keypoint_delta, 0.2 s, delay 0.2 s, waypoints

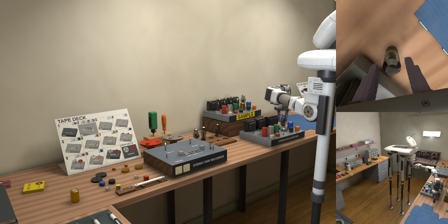R 816 533 2138, 0 100 0, 100 0 4, 42. Base. Camera 610, -1 21 98, 100 3 0

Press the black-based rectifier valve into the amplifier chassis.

R500524500500500500500500500 B500500500
